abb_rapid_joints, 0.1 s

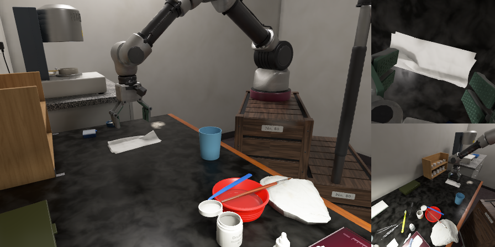R joints -48 47 84 0 49 87, 746 351 89, -1 -1 -100, 64 77 -1, 106. Camera 286 1145 376, 29 -90 -31, -96 -30 -3
MoveAbsJ [-47.8,47.4,84.4,-0.3,48.7,87.5], vmax, fine, tool0;
g_MoveTo 105.7;

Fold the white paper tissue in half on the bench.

MoveAbsJ [-47.8,47.5,84.3,-0.5,48.9,87.4], vmax, fine, tool0;
